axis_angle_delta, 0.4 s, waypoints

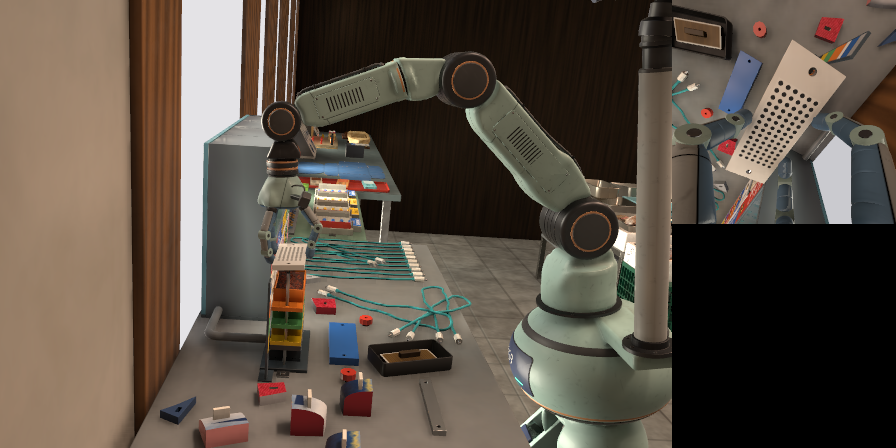R 548 56 209, -7 5 -100, 100 1 -7, 72, tips 0 -48 147, 35 22 146, -36 22 147. Base. Camera 468 1254 577, -1 -97 -25, -100 0 7

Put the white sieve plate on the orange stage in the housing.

position: 0.0 -0.1 -0.3; gripper: 5.7; thumb: 0.0 0.6 -0.1; index: -0.3 -0.3 0.0; middle: 0.2 -0.4 -0.1
base: 0.0 0.0 0.0
